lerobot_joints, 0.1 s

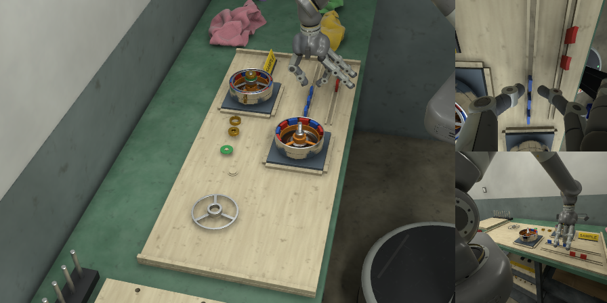R joints -32 39 -34 108 14 53 127, 567 44 73, -6 -2 -100, -92 -38 6, 23, tips 0 -24 176, 30 124 157, 0 22 178, -30 125 157. Torso joints 807. Camera -224 1376 1174, 49 -56 -67, -78 -62 -6
{"j1.pos": -32.0, "j2.pos": 38.6, "j3.pos": -33.5, "j4.pos": 107.6, "j5.pos": 13.6, "j6.pos": 53.2, "j7.pos": 126.9, "grip.pos": 15, "thumb_x.pos": 0.0, "thumb_y.pos": -24.3, "thumb_z.pos": 176.0, "index_x.pos": 30.3, "index_y.pos": 124.4, "index_z.pos": 157.3, "middle_x.pos": 0.0, "middle_y.pos": 22.5, "middle_z.pos": 177.7, "ring_x.pos": -30.3, "ring_y.pos": 124.6, "ring_z.pos": 157.1, "t1.pos": 806.8}

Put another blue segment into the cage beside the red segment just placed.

{"j1.pos": -32.0, "j2.pos": 38.9, "j3.pos": -33.3, "j4.pos": 107.8, "j5.pos": 13.9, "j6.pos": 52.6, "j7.pos": 126.8, "grip.pos": 14, "thumb_x.pos": 0.0, "thumb_y.pos": -21.3, "thumb_z.pos": 176.0, "index_x.pos": 30.3, "index_y.pos": 123.5, "index_z.pos": 157.5, "middle_x.pos": 0.0, "middle_y.pos": 20.5, "middle_z.pos": 177.7, "ring_x.pos": -30.3, "ring_y.pos": 124.8, "ring_z.pos": 157.4, "t1.pos": 806.7}
